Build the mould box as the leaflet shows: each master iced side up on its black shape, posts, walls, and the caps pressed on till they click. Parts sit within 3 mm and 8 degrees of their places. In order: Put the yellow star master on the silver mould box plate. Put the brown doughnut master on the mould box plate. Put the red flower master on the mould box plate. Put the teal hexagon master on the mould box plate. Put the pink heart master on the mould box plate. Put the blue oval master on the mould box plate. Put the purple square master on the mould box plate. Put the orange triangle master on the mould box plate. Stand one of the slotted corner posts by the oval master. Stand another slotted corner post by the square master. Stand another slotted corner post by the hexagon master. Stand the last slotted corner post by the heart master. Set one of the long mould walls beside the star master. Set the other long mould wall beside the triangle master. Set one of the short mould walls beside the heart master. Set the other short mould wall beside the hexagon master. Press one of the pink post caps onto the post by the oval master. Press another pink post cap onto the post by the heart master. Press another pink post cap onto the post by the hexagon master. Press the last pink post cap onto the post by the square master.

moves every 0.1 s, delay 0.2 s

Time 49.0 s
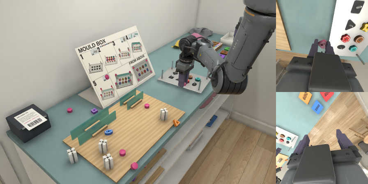C535 R649619553500600500598500521094e680576469 L556653498500600499561501579028e574593415

L495499561501496500500
L495499558501497500500
L497500548
L498501535
L499505519
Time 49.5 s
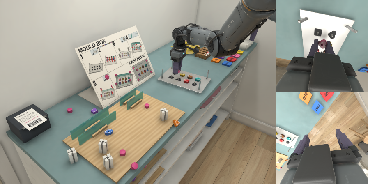C535 R649618553500600500598500521094e680576469 L554653530501600499555501584028e575573449

L500507507
L501506501
L500504500
hold
hold
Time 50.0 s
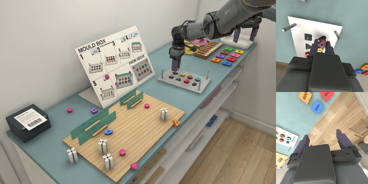C535 R649619553500600500598500521094e680575469 L554656535501600500555500584028e573564456

hold
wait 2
L500501500500499500500
L500502499500498500500
L500502500
L500504500
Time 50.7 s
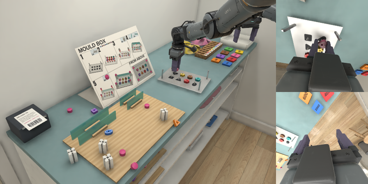C535 R649619553500600500598500521094e680575469 L554656535501600500554500584028e573564456

L500505500
L500506500
L500506500
L499505500
L500505500
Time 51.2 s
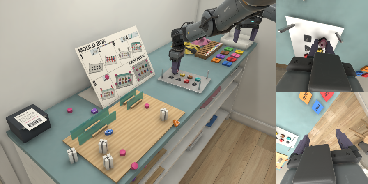C535 R649619553500600500598500521094e680575469 L554659535500600500553500584028e571562458

L500506500
L500504500
hold
L500501500
hold
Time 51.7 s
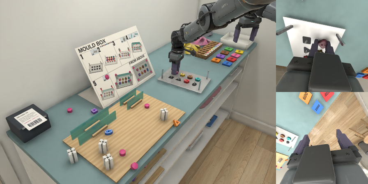C535 R649619553500600500598500521094e680575469 L554661535501600500553500585028e569558460

hold
hold
L500500500500500500514
L500500500500500500506
hold
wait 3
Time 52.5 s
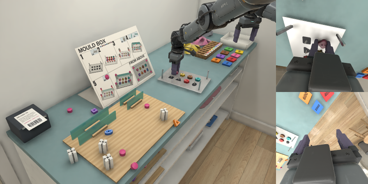C535 R649619553500600500598500521094e680575469 L554661535501600500553500585029e569558460

hold
hold
L500496500e505511493
L499489499500500500515e511522486
L496480493500501500500e515530478
L491470487500502500500
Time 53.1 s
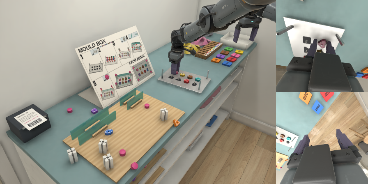C535 R649619553500600500598500521094e680575469 L553659535501600500553500585034e571563457

L484470475500504500500
L476475464499506501500
L471485455499507500500
L468494452499508500500
L466499449499508500500
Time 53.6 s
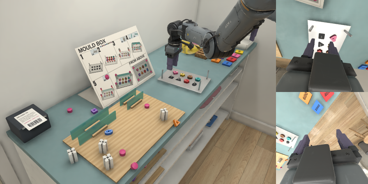C535 R649619553500600500598500521094e680575469 L543645520501600500561499580049e570582437

L465500449500508500500
L465501449500508500500
L465501449499508500500
L465501450499508500500
L465500450500508501500
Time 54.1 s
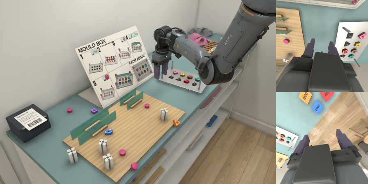C535 R649619553500600500598500521094e680575469 L524645492501600500572499569049e564592413

L467500450500508500500
L467501450499508500500
L466501451499508500500
L466500450500508500500
L467500450500508501500
